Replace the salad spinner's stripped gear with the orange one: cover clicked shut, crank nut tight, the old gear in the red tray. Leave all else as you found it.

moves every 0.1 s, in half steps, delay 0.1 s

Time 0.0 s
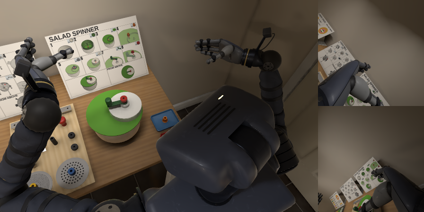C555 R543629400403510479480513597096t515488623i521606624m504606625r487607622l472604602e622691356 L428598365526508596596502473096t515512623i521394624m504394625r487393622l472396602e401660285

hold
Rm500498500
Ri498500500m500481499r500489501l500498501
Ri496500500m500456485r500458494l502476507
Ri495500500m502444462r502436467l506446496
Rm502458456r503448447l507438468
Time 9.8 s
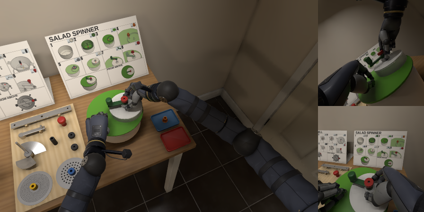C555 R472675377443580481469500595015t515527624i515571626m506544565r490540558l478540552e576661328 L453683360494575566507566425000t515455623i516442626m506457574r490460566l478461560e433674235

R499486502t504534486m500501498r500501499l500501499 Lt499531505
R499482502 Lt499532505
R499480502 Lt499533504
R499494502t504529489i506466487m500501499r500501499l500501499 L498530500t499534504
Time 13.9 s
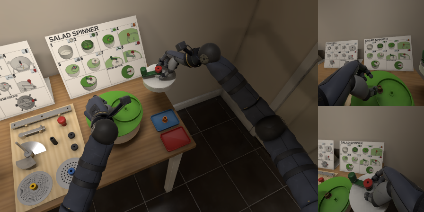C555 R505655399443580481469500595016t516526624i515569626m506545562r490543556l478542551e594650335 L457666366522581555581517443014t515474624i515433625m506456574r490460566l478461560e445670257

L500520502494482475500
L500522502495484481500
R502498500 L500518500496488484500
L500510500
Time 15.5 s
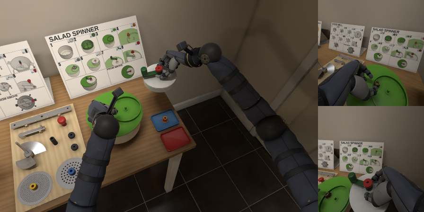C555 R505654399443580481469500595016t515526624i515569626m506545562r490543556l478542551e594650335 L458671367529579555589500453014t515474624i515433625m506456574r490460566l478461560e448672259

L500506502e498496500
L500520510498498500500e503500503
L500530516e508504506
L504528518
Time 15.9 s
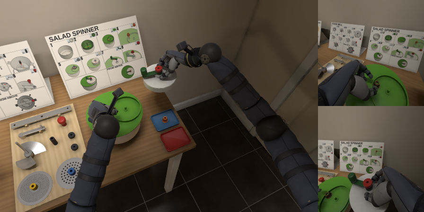C555 R505654399443580481469500595016t515526624i515569626m506545562r490543556l478542551e594650335 L458674368528579554589500454014t515474624i515433625m506456574r490460566l478461560e449672260

L505524513
L505522511
L506516509
L503508505
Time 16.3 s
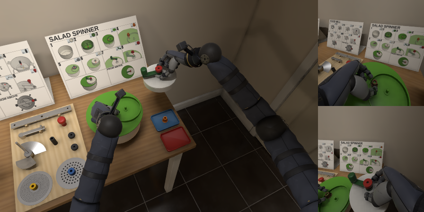C555 R505654399443580481469500595016t515526624i515569626m506545562r490543556l478542551e594650335 L459679371528579554589500454014t515474624i515433625m506456574r490460566l478461560e451674261

hold
hold
Lt500496500i500504500
hold
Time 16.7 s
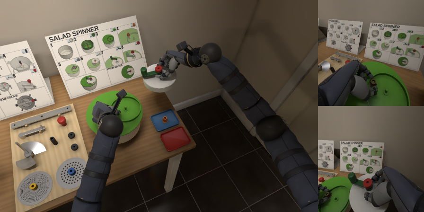C555 R505654399443580481469500595016t515526624i515569626m506545562r490543556l478542551e594650335 L459680372528579554589500454014t515474624i516433625m506456574r490460566l478461560e451674261

Li500505500
Lt500496500i500505500
Li500505500
Lt500497500i500505500
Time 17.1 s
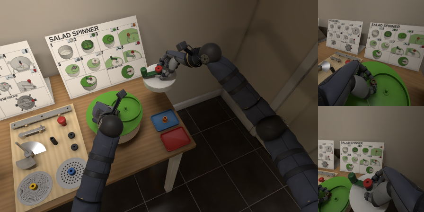C555 R505654399443580481469500595016t515526624i515569626m506545562r490543556l478542551e594650335 L459680372528579554589500454006t515469624i516439626m506457574r490460566l478461560e451674261

Lt500496500i500502500
Lt500497499i501505498
Lt501491497i502510496m500500497r500500498l501500498
Lt501487495i502515494r500500497
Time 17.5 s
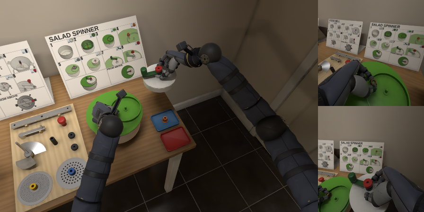C555 R505654399443580481469500595016t515526624i515569626m506545562r490543556l478542551e594650335 L459680372528579554589500454004t515468624i516442625m506456574r490460565l479461559e451674261

Lt501486496i502513496m500500497l501499497
Lm500500497r500500497
Lm500500497r500500497l501500497
Rt502536485 Li502513495m500500497l500500498
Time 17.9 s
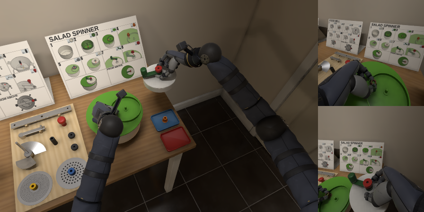C555 R505654399443580481469500595016t515526624i515569626m506545562r490543556l478542551e594650335 L459680372528579554589500454003t515467624i516442625m506456570r490460562l479460556e451674261

Lm500500497r500500497l500500498
Lm500500497l500500498
hold
L501496498m500500497r500499498l500499498
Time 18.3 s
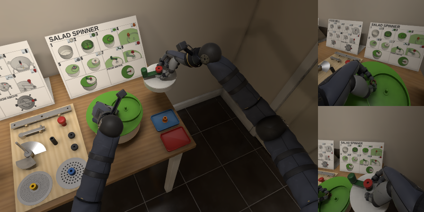C555 R505654399443580481469500595016t514526624i515569626m506545562r490543556l478542551e594650335 L459680372528579554589500454003t515467624i516442625m506456567r490460559l479460554e451674261

L501480498
L502464500
L508456498500506500500m500499498r500499498l500499499
L518458496500512500500
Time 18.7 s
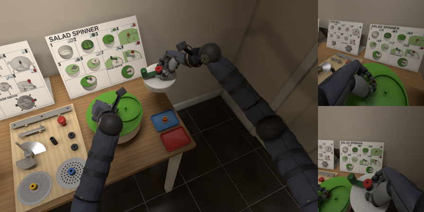C555 R505654399443580481469500595016t514526624i515569626m506545562r490543556l478542551e594650335 L459675372528579554589500454003t515467624i516442625m506456564r490459557l478459552e451671262

L542460488500518500500
L570468481500522500500r499498499
L589478477500522500500
L595488475500518498500e512504507
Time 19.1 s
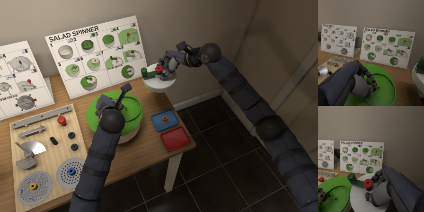C555 R505654399443580481469500595016t513526624i515569626m506545562r490543556l478542551e594650335 L470667369535579550582500442003t515467624i516442625m506455563r490457556l478458551e452670263

L597498475500518498500e514508507
Rt505536485 L597508475500518500500e518514508
L595518475500516500500
L593522476500516500500
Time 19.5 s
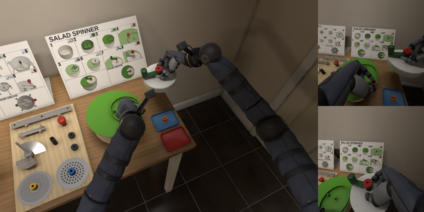C555 R505654399443580481469500595016t514526624i515569626m506545562r490543556l478542551e594650335 L494668363542579545573500431003t515467624i516442625m506455563r490457556l478458551e455673265

L591532476500516500500
L587542477500516500500
L579554479500516498500
L570564483500516498500e520534489
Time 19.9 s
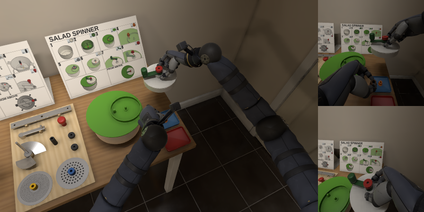C555 R505654399443580481469500595016t514526624i515569626m506545562r490543556l478542551e594650335 L513677358547579539564500423003t515467624i516442625m506455563r490457556l478458551e462680265

L556578487500516500500e514536480
L542584488500516500500e509538475
L527580492500514500500e504534474
L515564494500510500500
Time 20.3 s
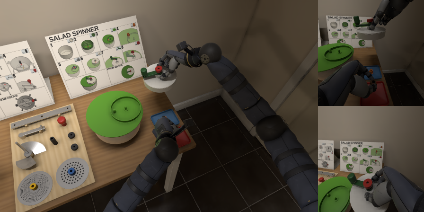C555 R505654399443580481469500595016t514526624i515569626m506545562r490543556l478542551e594650335 L523694356551579534555500416003t515467624i516442625m506455563r490457556l478458551e464688261

L505534497
L500512498
L500500500
hold
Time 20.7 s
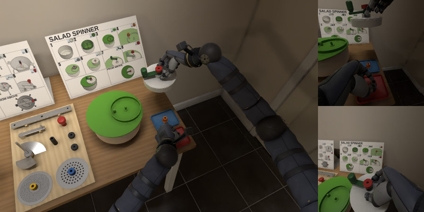C555 R505654399443580481469500595016t514526624i515569626m506545562r490543556l478542551e594650335 L524699355552579533553500415003t515467624i516442625m506455563r490457556l478458551e464690259

Rt506536484
hold
L500510500
L498526500
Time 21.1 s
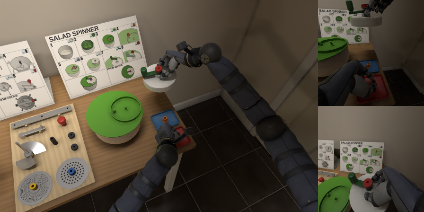C555 R505654399443580481469500595016t516526624i515569626m506545562r490543556l478542551e594650335 L524699356552579533553500415003t515467624i516442625m506455563r490457556l478458551e464690259

L498536499
L500532498
L500526500
Rt502536485 L500524500i502511496
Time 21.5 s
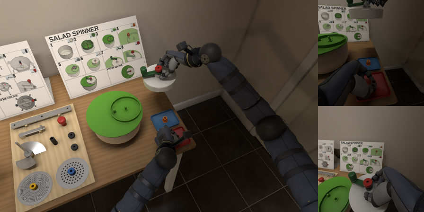C555 R505654399443580481469500595016t517526624i515569626m506545562r490543556l478542551e594650335 L523706356552579532553500415003t515467624i516442625m506455563r490457556l478458551e465693256

L500516500t501494498i501505498
Lt500501500i500499500
L500500498t500502500i500499500
L501500498t500503500i500498500
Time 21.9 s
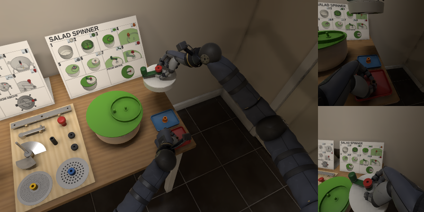C555 R505654399443580481469500595016t516526624i515569626m506545562r490543556l478542551e594650335 L523709356552579532553500415006t515469624i516441625m506455563r490457556l478458551e465693256

Lt500504500i499497500
Lt500505500i499494500m500501503r500502502l500501502
Lt500503500i499494500m500502504r500501504l501503503
Lm500501508r500502507l501502505
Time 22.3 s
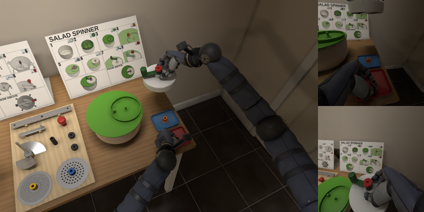C555 R505654399443580481469500595016t516526624i515569626m506545562r490543556l478542551e594650335 L523709355552579533553500415013t515473624i515435625m506456565r490458558l478460553e465694256

Ll501501503
Lm500500504r500500504
Lm500500502r500500502l500500502
Lm500500502r500500502l501501502
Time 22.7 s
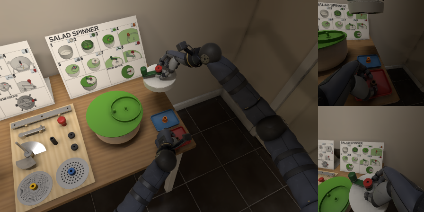C555 R505654399443580481469500595016t516526624i515569626m506545562r490543556l478542551e594650335 L523709355552579533553500415014t515474624i515433625m506457571r490459563l479461556e465694256

Lm500500502r500500502l500500502
Rt501536485 Lm500500502r500500502l501500502
Lm500500502r500501501
L500488500r500501501
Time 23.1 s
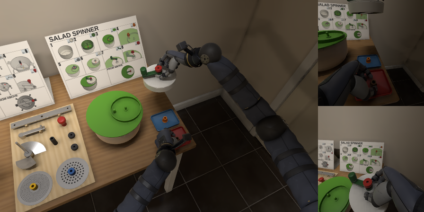C555 R505654399443580481469500595016t515526624i515569626m506545562r490543556l478542551e594650335 L524709355552579533553500415013t515474624i515433625m507457573r490459565l479461559e465694256

L500472500t500501500i500499500
L500464500502496500500e496486511
L498470500500488500500
L497480505500478500500
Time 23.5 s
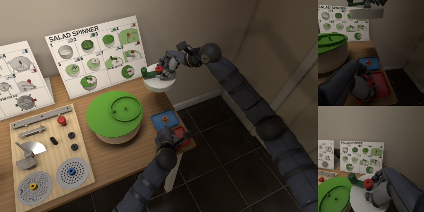C555 R505654399443580481469500595016t514526624i515569626m506545562r490543556l478542551e594650335 L523703356551579534555500417015t515474624i515432625m507457574r490460566l479461559e465691258

L494484510500472500500
L492488516500468500500
L489490521500466500500
L486494526500464500500
